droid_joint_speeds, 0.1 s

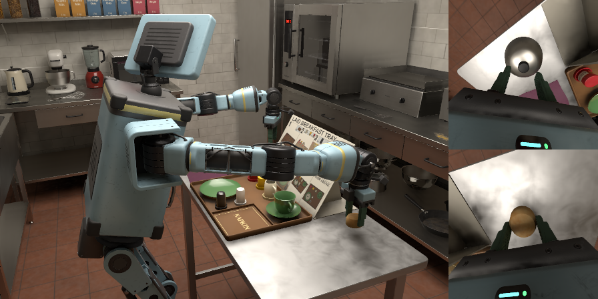R joints 106 33 -103 43 100 -79 9, 635 -390 58, 0 0 -100, 0 -100 0, 51. L joints 101 18 -70 39 71 -96 -26, 661 259 121, 0 0 -100, -71 -71 0, 50. Torso joints 474. Base. Camera -142 -1288 742, 32 88 -36, 94 -35 -3

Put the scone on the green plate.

[0.34, 0.33, 0.04, 0.98, -0.10, -0.21, 0.63, 0.54, -0.02, -0.02, -0.01, -0.03, 0.00, 0.01, -0.01, 0.55, 0.005, 0.000, 0.000, 0.00]
